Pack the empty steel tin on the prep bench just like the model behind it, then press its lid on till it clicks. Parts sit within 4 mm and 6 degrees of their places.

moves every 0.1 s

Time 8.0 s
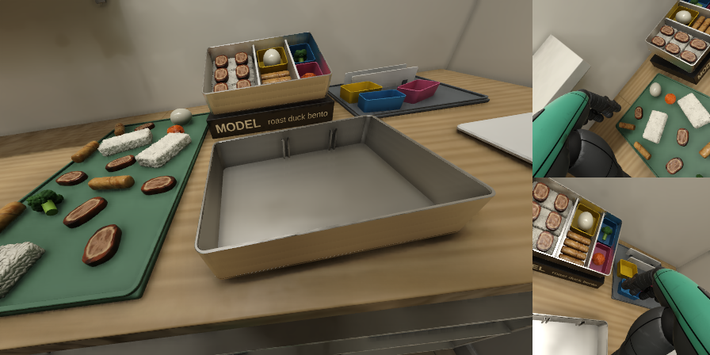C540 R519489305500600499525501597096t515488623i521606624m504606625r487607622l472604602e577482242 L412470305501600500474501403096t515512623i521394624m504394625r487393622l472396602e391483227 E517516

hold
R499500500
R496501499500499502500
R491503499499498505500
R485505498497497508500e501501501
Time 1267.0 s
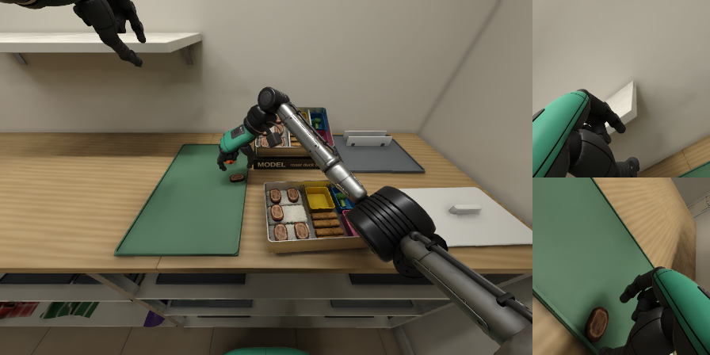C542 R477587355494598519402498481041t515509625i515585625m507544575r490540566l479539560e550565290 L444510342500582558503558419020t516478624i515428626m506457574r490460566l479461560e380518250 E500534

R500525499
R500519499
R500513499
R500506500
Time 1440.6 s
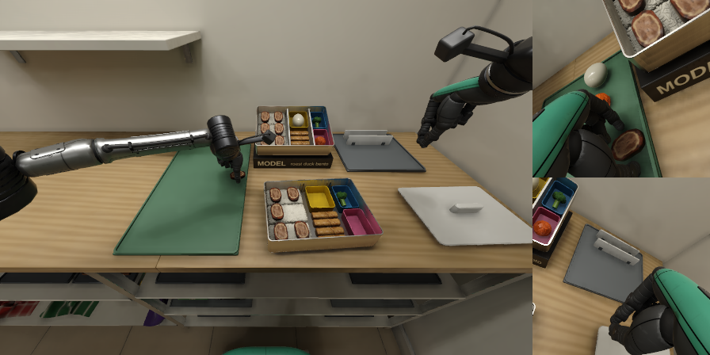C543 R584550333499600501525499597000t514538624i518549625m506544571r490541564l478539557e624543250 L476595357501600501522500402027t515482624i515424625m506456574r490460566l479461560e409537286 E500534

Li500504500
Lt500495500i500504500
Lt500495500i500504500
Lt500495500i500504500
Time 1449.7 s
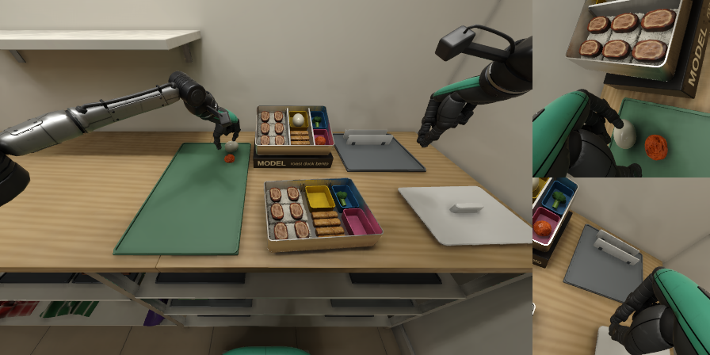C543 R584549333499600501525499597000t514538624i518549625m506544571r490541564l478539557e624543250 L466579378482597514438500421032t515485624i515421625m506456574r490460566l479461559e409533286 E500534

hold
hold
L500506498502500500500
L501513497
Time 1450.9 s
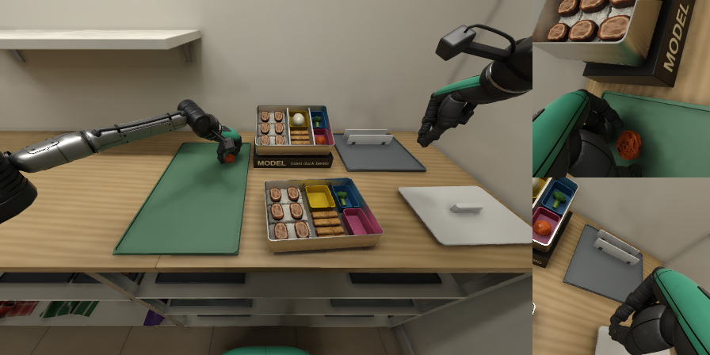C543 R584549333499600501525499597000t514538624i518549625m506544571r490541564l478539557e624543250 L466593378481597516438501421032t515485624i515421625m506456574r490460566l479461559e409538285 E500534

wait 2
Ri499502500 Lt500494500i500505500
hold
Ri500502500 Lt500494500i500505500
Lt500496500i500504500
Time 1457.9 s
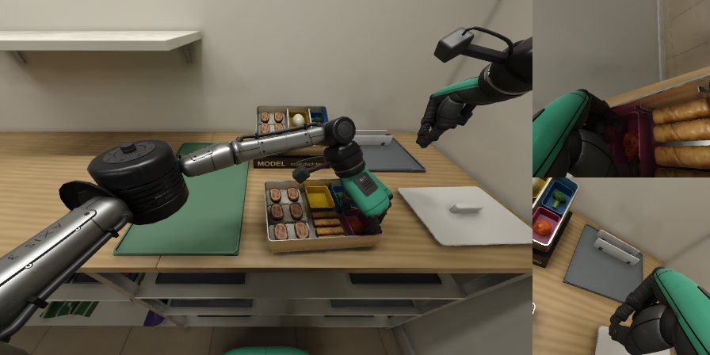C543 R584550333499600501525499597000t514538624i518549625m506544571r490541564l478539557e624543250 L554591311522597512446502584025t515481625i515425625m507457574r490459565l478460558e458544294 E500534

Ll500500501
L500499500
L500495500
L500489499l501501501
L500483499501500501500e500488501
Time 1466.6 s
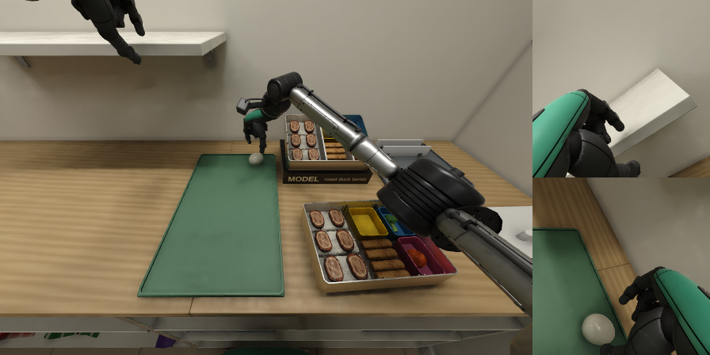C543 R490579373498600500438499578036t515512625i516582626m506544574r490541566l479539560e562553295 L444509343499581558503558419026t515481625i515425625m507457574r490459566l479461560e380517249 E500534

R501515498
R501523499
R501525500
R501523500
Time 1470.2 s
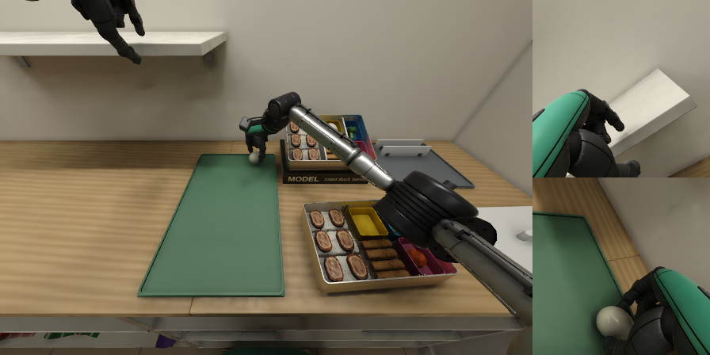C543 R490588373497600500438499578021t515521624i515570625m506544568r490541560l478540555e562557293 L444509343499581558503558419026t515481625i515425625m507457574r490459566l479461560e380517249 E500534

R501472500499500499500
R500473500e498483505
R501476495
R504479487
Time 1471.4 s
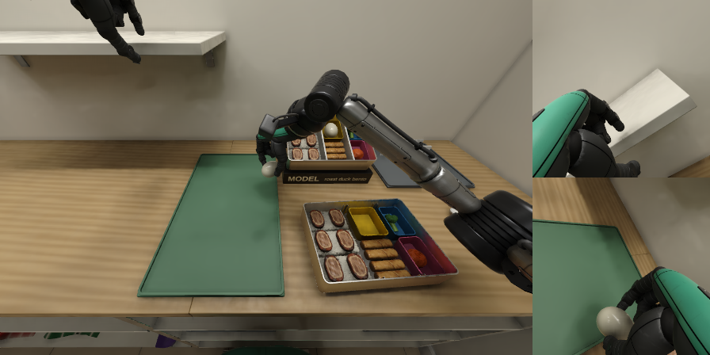C543 R503572333498600500434498575020t515521624i515569625m506544567r490541560l478540555e591561283 L444508342499581558503558419026t515481625i515425625m507457574r490459566l479461560e380517249 E500534

R518502441498498499500
R516505448498497499500
R512509460
R508513473
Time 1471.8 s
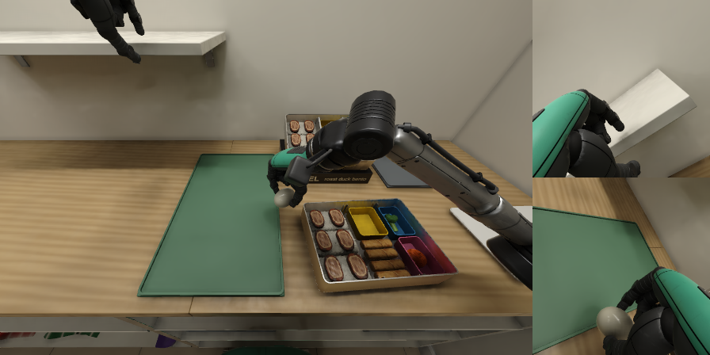C543 R510574311499600499432500573020t515521624i515569625m506544567r490541560l478540555e602563274 L444508342499581558503558419026t515481625i515425625m507457574r490459566l479461560e380517249 E500534

R504512485499499500500
hold
hold
hold
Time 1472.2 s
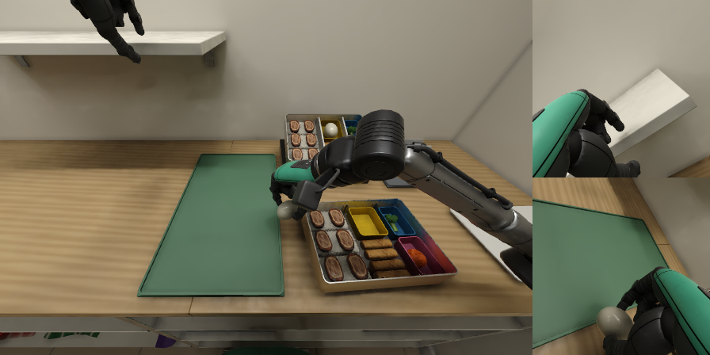C543 R511577308499600499431500573020t515521624i515569625m506544567r490541560l478540555e604564271 L444508342499581558503558419026t515481625i515425625m507457574r490459566l479461560e380517249 E500534

hold
B500497500
B500488500
B501475500
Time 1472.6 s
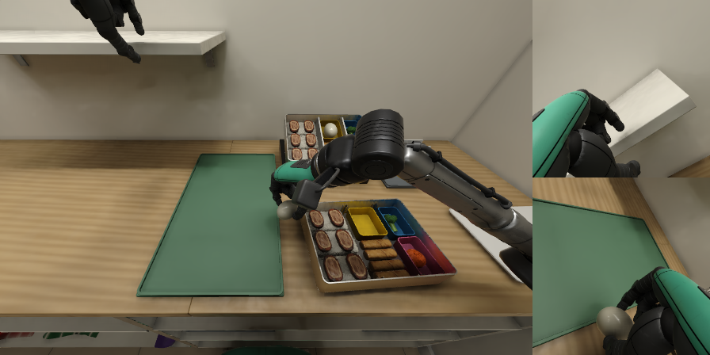C543 R512577308499600499431500573020t515521624i515569625m506544567r490541560l478540555e605564272 L444509342499581558503558419026t515481625i515425625m507457574r490459566l479461560e382517249 E500534

R504500500 B501463500
B501453500
R505500500 B501445500
B502441501
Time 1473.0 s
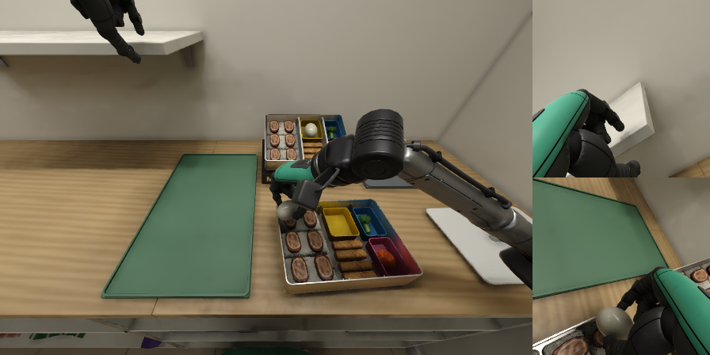C543 R511577308499600499431500573020t515521624i515569625m506544567r490541560l478540555e604564271 L444508342499581558503558419026t515481625i515425625m507457574r490459566l479461560e381517249 E500534

B502442501
B501446500
B501452500
B501461500
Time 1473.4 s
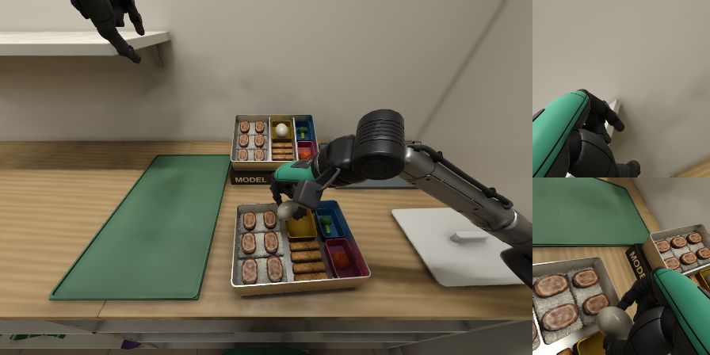C543 R511577308498600499431500573020t515521624i515569625m506544567r490541560l478540555e603564271 L444508342499581558503558419026t515481625i515425625m507457574r490459566l479461560e380517249 E500534

B501473500
B500487500
hold
hold
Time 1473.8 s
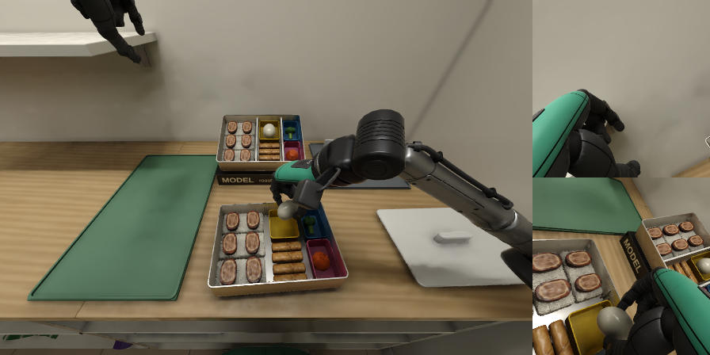C543 R511577308498600499431500573020t515521624i515569625m506544567r490541560l478540555e603564271 L444508342498581558503558419026t515481625i515425625m507457574r490459566l479461560e379516249 E500534

hold
hold
hold
hold
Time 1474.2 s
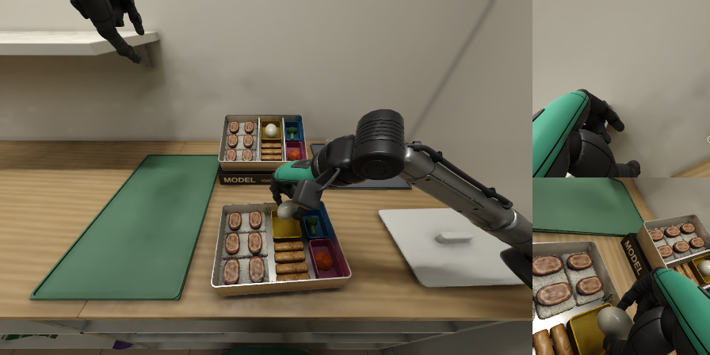C543 R511577308499600499431500573020t515521624i515569625m506544567r490541560l478540555e604564271 L444508342499581558503558419026t515481625i515425625m507457574r490459566l479461560e380517249 E500534

hold
hold
hold
hold
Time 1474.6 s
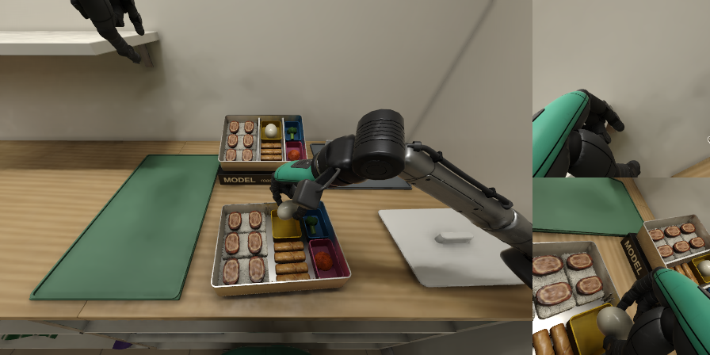C543 R512577308499600499431500573020t515521624i515569625m506544567r490541560l478540555e604564271 L444508342499581558503558419026t515481625i515425625m507457574r490459566l479461560e381517249 E500534

R500503501501500501500
R499507501501499501500
R498515500t501504500i500496500
R499522500
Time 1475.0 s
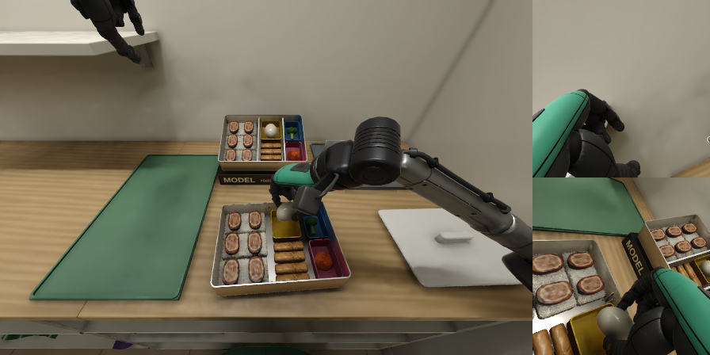C543 R511580308498600499431499572020t516521624i515569625m506544567r490541560l478540555e605565270 L444508342499581558503558419026t515481625i515425625m507457574r490459566l479461560e380517249 E500534

R500525500m500500501
R501524500i500496499
R500519500
R500513500t499503499i500497499
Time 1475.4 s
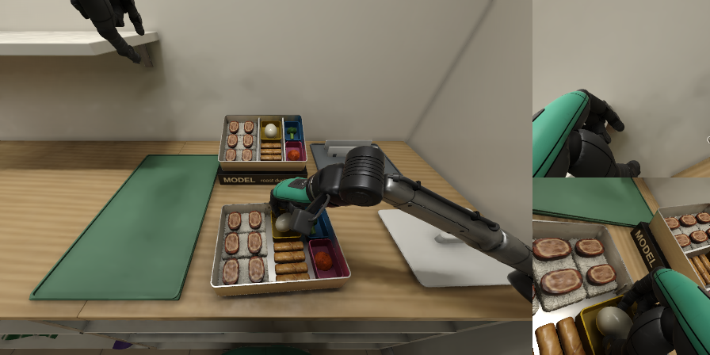C543 R511589308498600499431499572020t516522624i515569625m506543568r490541560l478540555e606568266 L444508342499581558503558419026t515481625i515425625m507457574r490459566l479461560e380517249 E500534

Rt500501500i500499500
R500502500t500499500i500501500
Rt500499500i500501500
Rt500498500i500502500
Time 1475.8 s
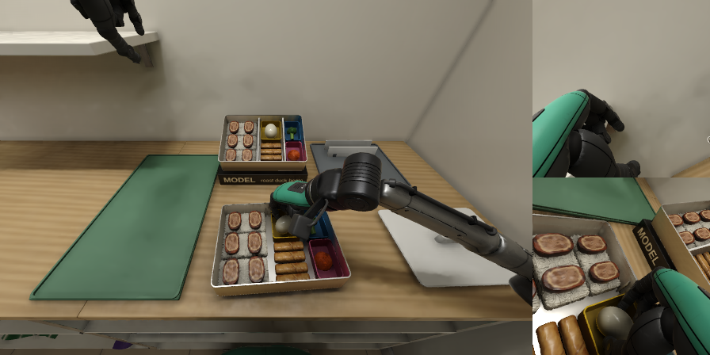C543 R511591308498600499431499572022t516520624i515570625m506544568r490541560l478540555e606569266 L444508342499581558503558419026t515481625i515425625m507457574r490459566l479461560e380517249 E500534

Rt500497500i500503500m500500499
Rt500494500i500507500m500500501r500500501l500500501
Rt500495500m500500503r500500502l500499502
Rt499498500m500500505l501498503
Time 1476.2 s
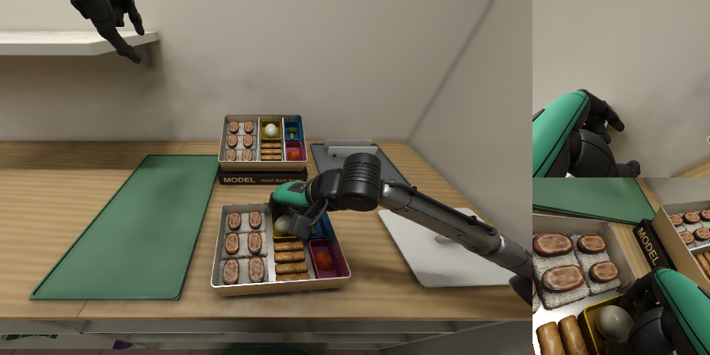C543 R511591308498600499431499572030t516515624i515576626m506544569r490541561l478540555e606569265 L444508342499581558503558419026t515481625i515425625m507457574r490459566l479461560e380517249 E500534

Rt499501500i500501500m500500504r500500502l501499503
R500499499m500500503r499500502l500500502
R500495499501499500500t500501500
R500492499501498500500t500503500i500497500m500500501r500499503l500500502
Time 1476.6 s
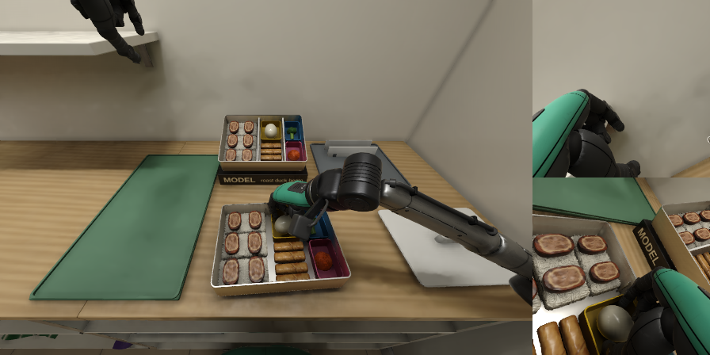C543 R511591308498600500430499572029t515516624i515578626m506543574r490541564l478539558e606569266 L444508342499581558503558419026t515481625i515425625m507457574r490459566l479461560e380517249 E500534

R500490499500497500500t500505500i500495500
R500491498500497500500i500495500
R500494499t500504500i500494500
Rt500504500i500494500
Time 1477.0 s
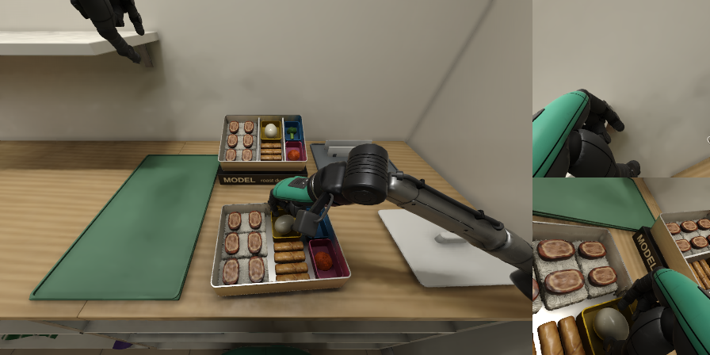C543 R511587307498600500428498569022t515521624i515572626m506543574r490540566l479539560e606568266 L444508342499581558503558419026t515481625i515425625m507457574r490459566l479461560e380517249 E500534

Rt500504500i500494500
Rt500504500i500494500
Rt500504500i500494500
Rt500504500i500494500
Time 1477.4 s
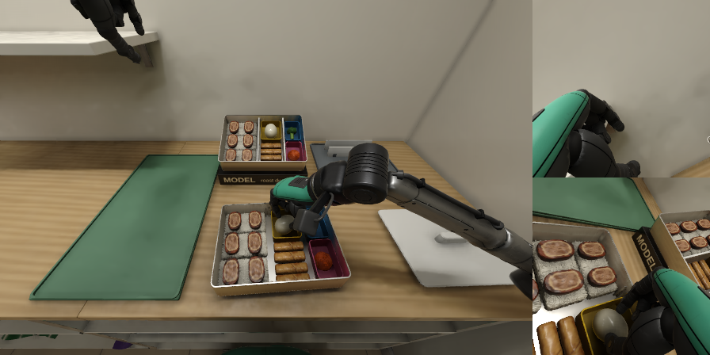C543 R511587307498600500428498569015t515525624i515566626m506543574r490540566l479539560e606568266 L444508342499581558503558419026t515481625i515425625m507457574r490459566l479461560e380517249 E500534

Rt500501500i500497500
Rt500504499i501495498m500500499r500500499l500500498
Rm500500497r500500497
R501500500500498500500t500507499i501494499l501500497
R501500500500492500500m500500497r500500497
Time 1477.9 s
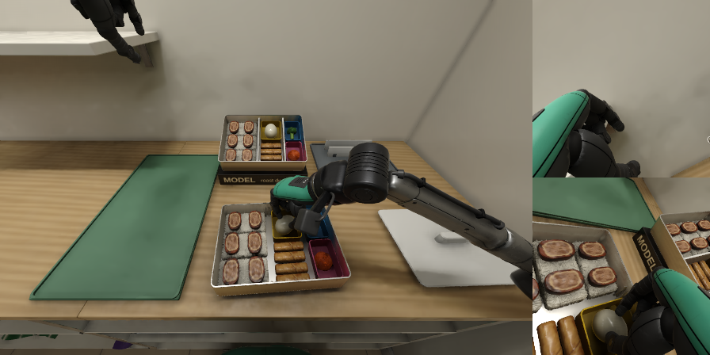C543 R511587307498600500426498568011t515527624i516562625m506543571r490540563l479539557e606567266 L444508342499581558503558419026t515481625i515425625m507457574r490459566l479461560e380517249 E500534

R500501500500484500500m500500498r500501498l500501498
R500501500500477500500t500504499
R500501500500472500500
R501501500500471500500
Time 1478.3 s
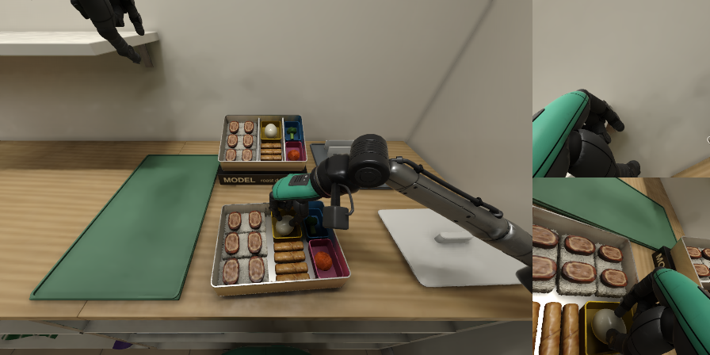C543 R511587307498600500408498540008t515530624i516561626m506544570r490541562l478540556e607566266 L444508342499581558503558419026t515481625i515425625m507457574r490459566l479461560e380517249 E500534

R500500500500471500500
R500500501500471500500i500496499m500500499
R500500501500473500500
R501500500500477500500t500502500
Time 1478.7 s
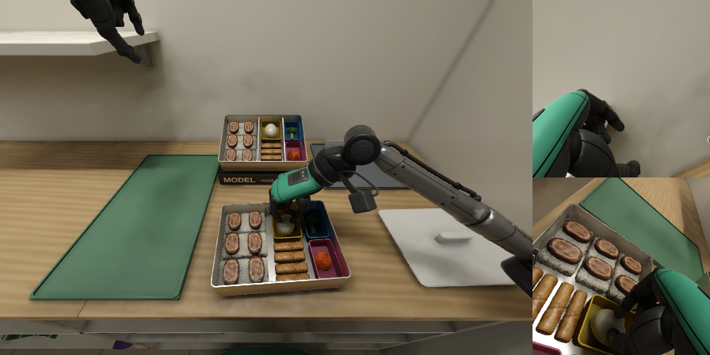C543 R511587308498600500400498502006t515531624i516559625m507543569r490541562l478540556e604566269 L444508342499581558503558419026t515481625i515425625m507457574r490459566l479461560e380517249 E500534

R500500500500483500500
R500500500500490500500
Rt500502500i500497500
hold
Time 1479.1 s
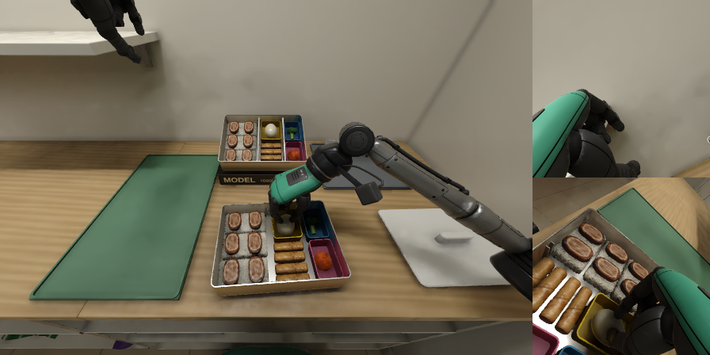C543 R511587308498600499401498489005t515531624i516558625m507543569r490541562l478540556e602566272 L444508342499581558503558419026t515481625i515425625m507457574r490459566l479461560e380517249 E500534

hold
R500501500500497500500t500503500i501496499
R499501500499494500500t500504500
R499500500499490500500t500504499
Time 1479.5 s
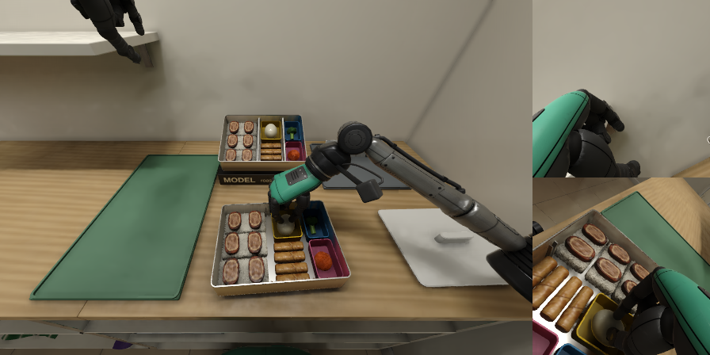C543 R511587308498600499401498484003t515532625i516557625m507543569r490541562l478540556e601567272 L444508342499581558503558419026t515481625i515425625m507457574r490459566l479461560e380517249 E500534

R498500501500488500500
R498501501500487500500
R498501501500487500500
R499501500500490500500
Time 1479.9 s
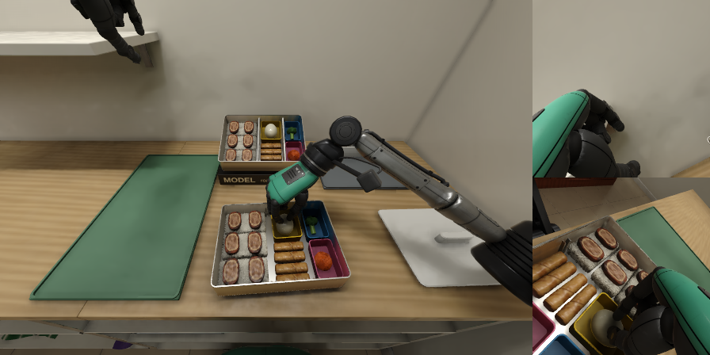C543 R510587308499600499406498466001t515533624i517556625m507543569r490541562l478540556e598567275 L444508342499581558503558419026t515481625i515425625m507457574r490459566l479461560e380517249 E500534

R499501500500493500500
R499500500500496500500i500498500
R500500500
Rt500502500i500498499
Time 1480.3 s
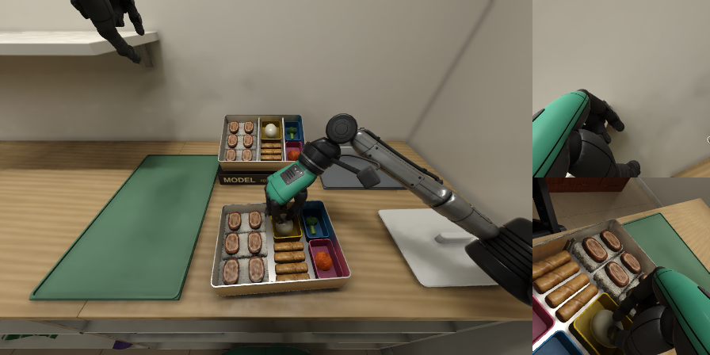C543 R510587308499600499408498462000t515534624i516555625m507543569r490541562l478540556e596567276 L444508342499581558503558419026t515481625i515425625m507457574r490459566l479461560e380517249 E500534

hold
R500500500t500502500
R500495500t500499500i500503500m500500501r500500501
R500488500t500492500i499512501m500500502r500500502l500500502
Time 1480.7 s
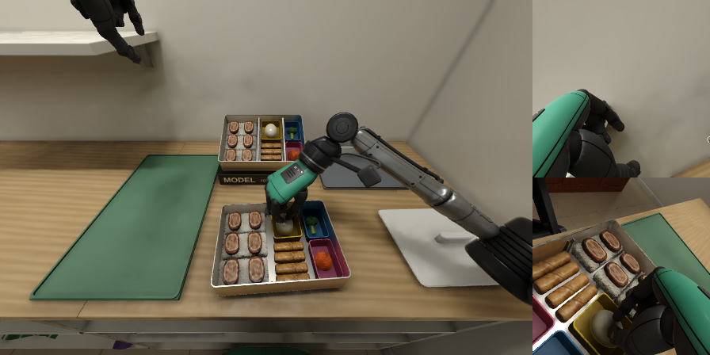C543 R510586308499600499408498462000t515534624i517555624m507544569r490541562l478540556e596566277 L444508342499581558503558419026t515481625i515425625m507457574r490459566l479461560e380517249 E500534

R500481500t500487500i499517501m500501504l501499503
R499477500500501499500t500498501i499506501r499500502
R499478500501505499500t500497500i499505500m500500502r499500502l500500502e502488505
R500480500502510500500t500494500i500507500m500500502l500500501
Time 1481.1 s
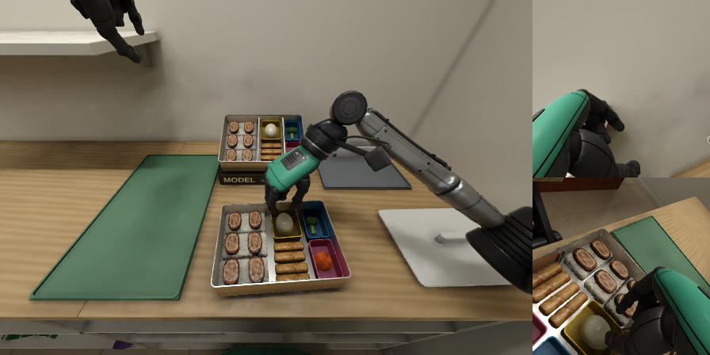C543 R510577308499600500406500466014t515527624i515567625m507544573r490541565l479539559e596563279 L444508342499581558503558419026t515481625i515425625m507457574r490459566l479461560e380517249 E500534

R501478499504517501500i500508500r500499501
R501473499505521501500m500500501
R501468499506525501500r500499501
R501466499506527501500
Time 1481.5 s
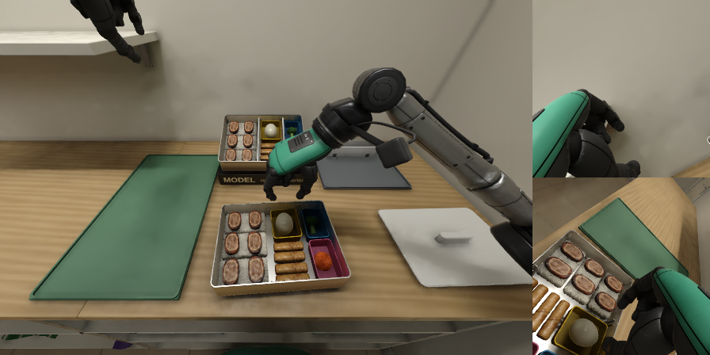C543 R510566308499600507400500497025t515520624i515574626m507544574r490540566l479539560e600558277 L444508342499581558503558419026t515481625i515425625m507457574r490459566l479461560e380517249 E500534

R503464499507528500500
R506466499506528499500
R514472499506529498500
R523480500506529498500
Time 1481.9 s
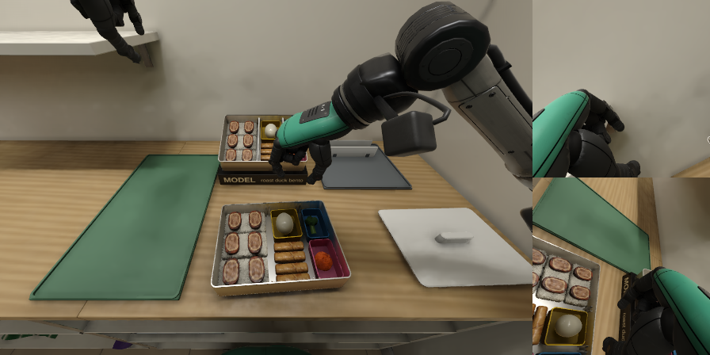C543 R515553308506599515407500536025t515519624i515574626m507544574r490540566l479539560e604550277 L444508342499581558503558419026t515481625i515425625m507457574r490459566l479461560e380517249 E500534

R530489500506528497500
R533497499505528496500
R529508499505528496500
R523518500504528495500
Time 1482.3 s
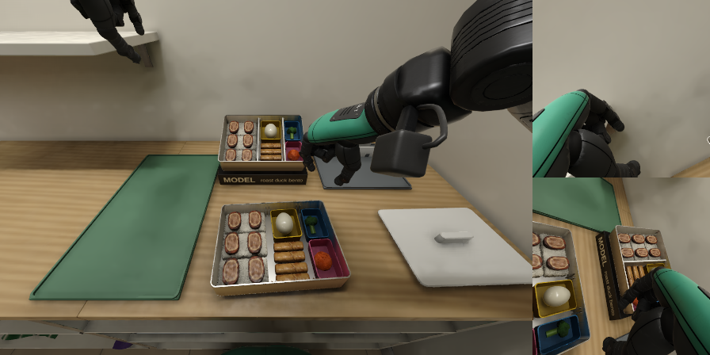C543 R527554308517597518428499570025t515519624i515574626m507544574r490540566l479539560e611546272 L444508342499581558503558419026t515481625i515425625m507457574r490459566l479461560e380517249 E500534

R514527500504528494500
R507533501503529494500e489504511
R502535501503528494500e484500517
R499535501503527494500e482494520
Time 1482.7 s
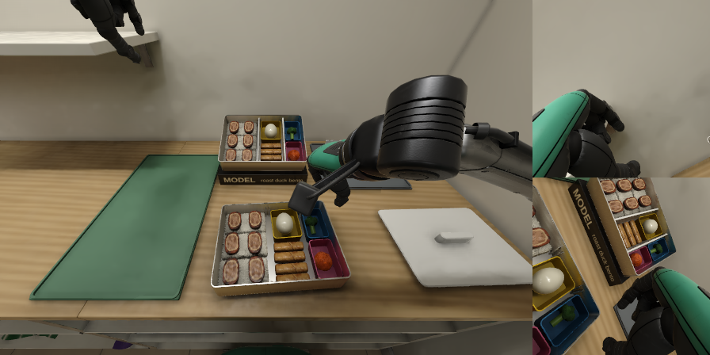C543 R531567308531594512462500592025t515519624i515574626m507544574r490540566l479539560e608546274 L444508342499581558503558419026t515481625i515425625m507457574r490459566l479461560e380516249 E500534

R499532500502524494500e480490520
R499526501502521494500e480488519
R499520501501517496500e484489515
R499515500500512497500e488490511
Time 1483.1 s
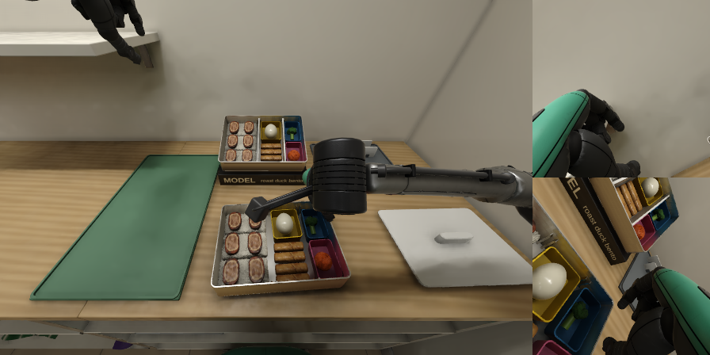C543 R531578309540592504489500599025t515519624i515574626m507544574r490540566l479539560e600542282 L444509343499581558503558419026t515481625i515425625m507457574r490459566l479461560e380517249 E500534

R499508500500506499500e493494506
R500502500
R500500500500500500500
hold
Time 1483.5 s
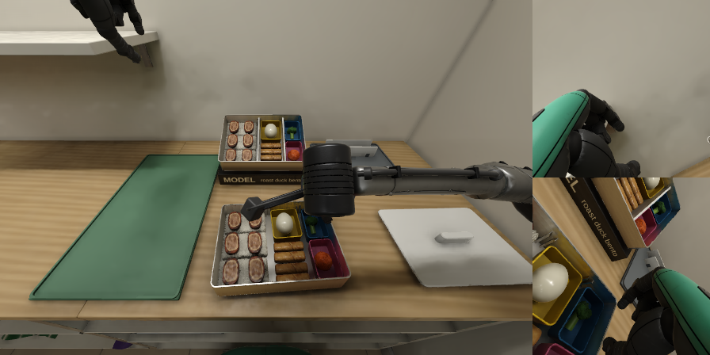C543 R531579309541591503492500600025t515519624i515574626m507544574r490540566l479539560e599541283 L444508342499581558503558419026t515481625i515425625m507457574r490459566l479461560e380517249 E500534

R500501499
R500507499e502497499
R499514499e501493500
R500521499e501493500
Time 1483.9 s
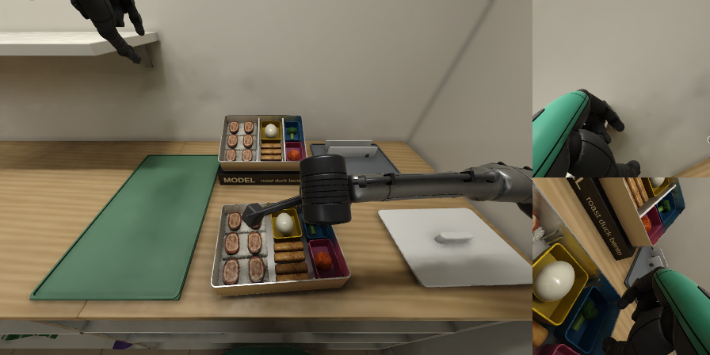C543 R531583308541591503492500600025t515519624i515574626m507544574r490540566l479539560e599539283 L444508343499581558503558419026t515481625i515425625m507457574r490459566l479461560e380517249 E500534

R500524499501499500500e500495500
R500520499e500499500
R500514499
R501508500
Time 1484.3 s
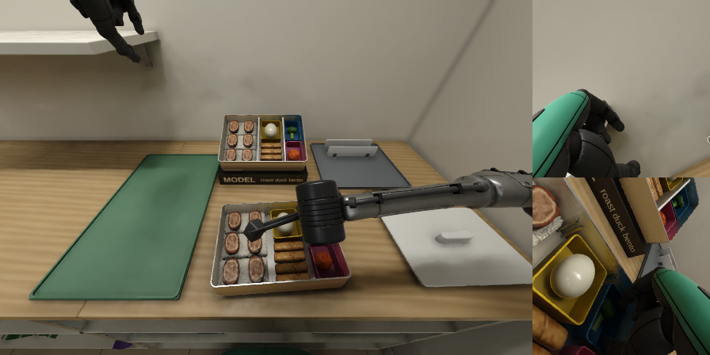C543 R531590308541591504491500600025t515519624i515574626m507544574r490540566l479539560e599539283 L444508342499581558503558419026t515481625i515425625m507457574r490459566l479461560e380517249 E500534

R502503500
R502500500
R502499500
R502499500
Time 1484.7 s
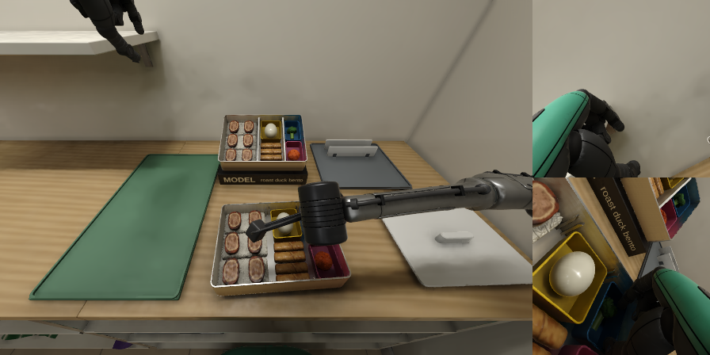C543 R532591308541591504491500600025t515519624i515574626m507544574r490540566l479539560e600539282 L444508342499581558503558419026t515481625i515425625m507457574r490459566l479461560e380516249 E500534

hold
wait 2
R499500500
R498500500
R498500500
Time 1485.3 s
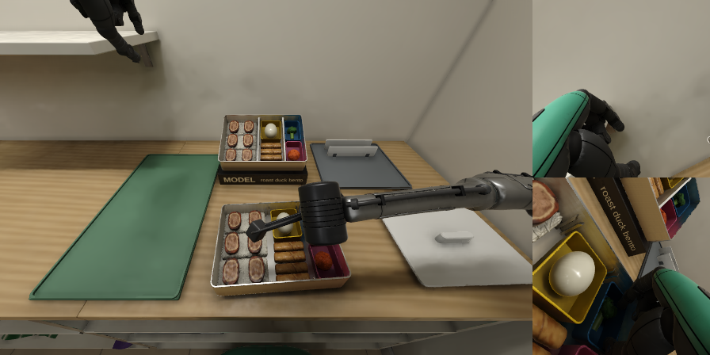C543 R532591308541591504491500600025t515519624i515574626m507544574r490540566l479539560e600539283 L444508342499581558503558419026t515481625i515425625m507457574r490459566l479461560e380516249 E500534

hold
hold
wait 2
R501499500500501500500
R502499500
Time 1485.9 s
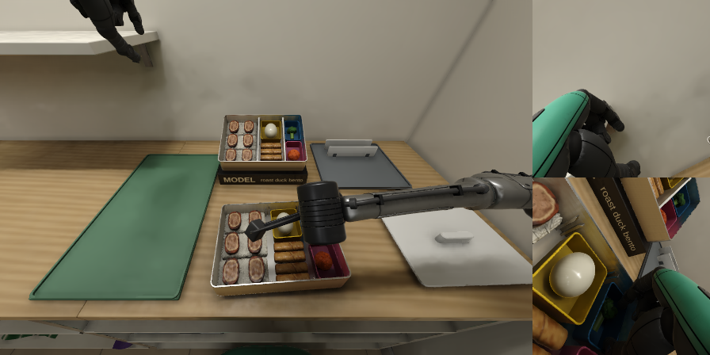C543 R532591308541591504492500600025t515519624i515574626m507544574r490540566l479539560e599539283 L444508342499581558503558419026t515481625i515425625m507457574r490459566l479461560e380516249 E500534

R502500500500502500500
R502500500
hold
hold
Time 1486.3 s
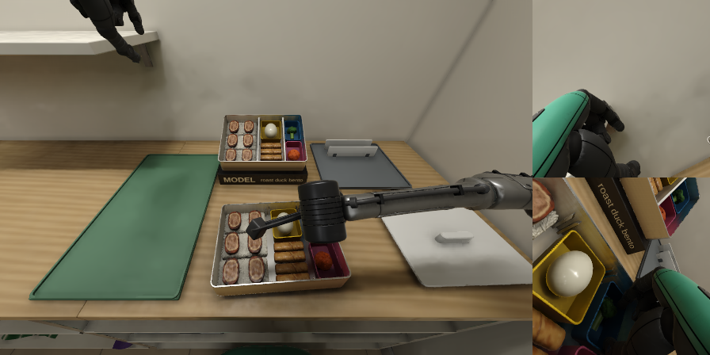C543 R532591308541591503494500600025t515519624i515574626m507544574r490540566l479539560e600539282 L444508342499581558503558419026t515481625i515425625m507457574r490459566l479461560e380516249 E500534

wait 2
R499500499e498496501
R498500499e497493502
R498499500
hold
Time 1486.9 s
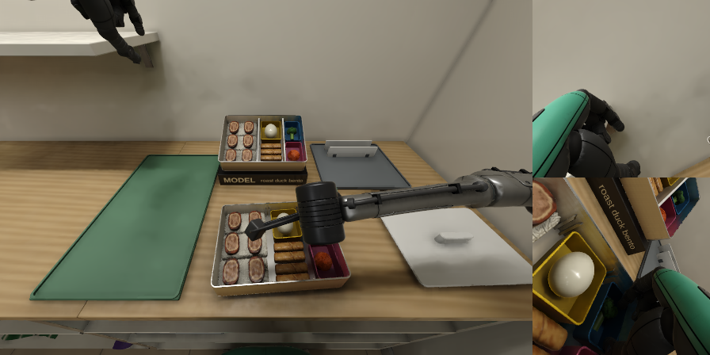C543 R532591308541591503494500600025t515519624i515574626m507544574r490540566l479539560e599538283 L444509343499581558503558419026t515481625i515425625m507457574r490459566l479461560e380517249 E500534

hold
R500500500
hold
hold
R500500499
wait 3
R500495500e501494500
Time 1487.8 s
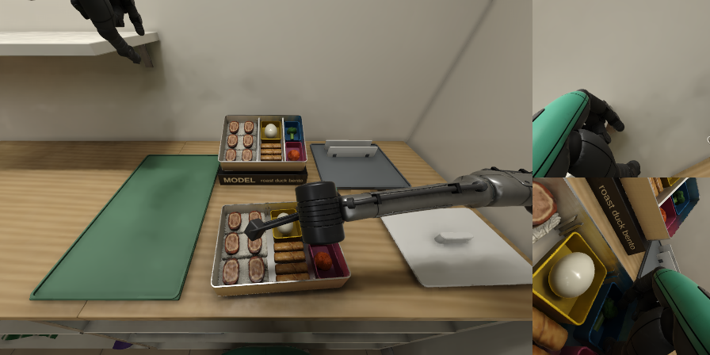C543 R532591308541591503493500600025t515519624i515574626m507544574r490540566l479539560e599538283 L444508343499581558503558419026t515481625i515425625m507457574r490459566l479461560e380517249 E500534

R500489500e501488500
R500482500e499481500
R500477499e500476499
R500475500e500473498
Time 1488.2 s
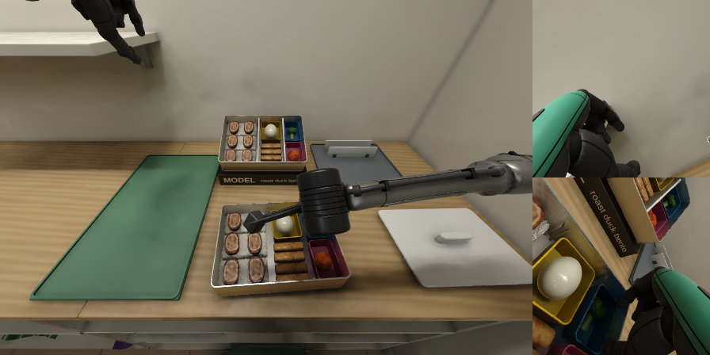C543 R532585308541591503493500600025t515519624i515574626m507544574r490540566l479539560e599531283 L444509343499581558503558419026t515481625i515425625m507457574r490459566l479461560e380517249 E500534

R500478500499501500500e498475498
R500487500e500483498
Re500492499
hold
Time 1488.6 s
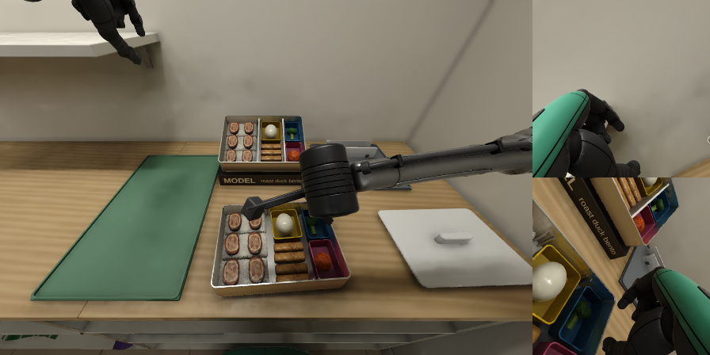C543 R532579308541591502494500600025t515519624i515574626m507544574r490540566l479539560e599524282 L444509343499581559503559419026t515481625i515425625m507457574r490459566l479461560e380517249 E500534

R500500499
hold
Rt500496501i500505501m499499504
R500500500t500487502i502514502m498504523
